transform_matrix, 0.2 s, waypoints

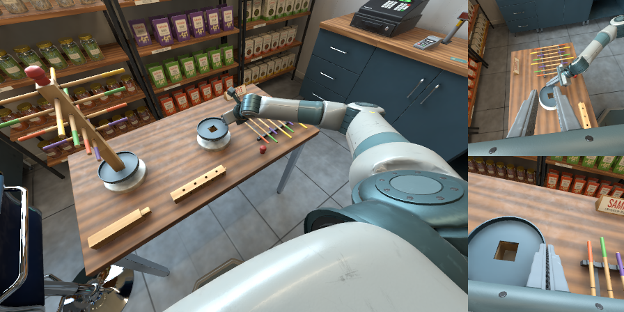R 729 -327 852, 69 9 -72, 14 -99 2, 3. L 703 -94 1341, 6 -64 -76, -99 -10 0, 30. Base. Camera 123 -39 1422, 54 -30 -79, -49 -87 0
right matrix: 0.707 0.143 0.692 0.729 0.116 -0.990 0.085 -0.327 0.697 0.020 -0.717 0.852; gripper: 0.003
left matrix: 0.078 -0.995 0.064 0.703 -0.760 -0.101 -0.642 -0.094 0.645 0.001 -0.764 1.341; gripper: 0.030
base: 0.000 0.000 0.000

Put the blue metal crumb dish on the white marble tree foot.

right matrix: 0.707 0.143 0.692 0.729 0.114 -0.990 0.088 -0.327 0.698 0.017 -0.716 0.846; gripper: 0.000
left matrix: 0.079 -0.995 0.067 0.702 -0.757 -0.104 -0.645 -0.095 0.648 0.000 -0.761 1.341
